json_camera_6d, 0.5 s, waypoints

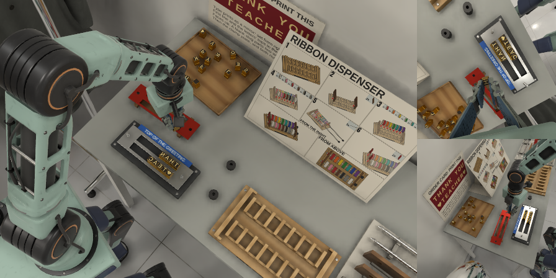R -94 -48 1140, -2 38 93, -85 48 -22, 14. Camera 1129, 3 -39 -92
{"arm": {"position": [-0.094, -0.048, 1.140], "rotation": [0.524, 0.794, -0.309, -0.852, 0.478, -0.215], "gripper": 0.014}}

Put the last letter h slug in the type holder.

{"arm": {"position": [-0.173, 0.023, 1.127], "rotation": [0.777, 0.588, -0.224, -0.629, 0.711, -0.314], "gripper": 0.008}}
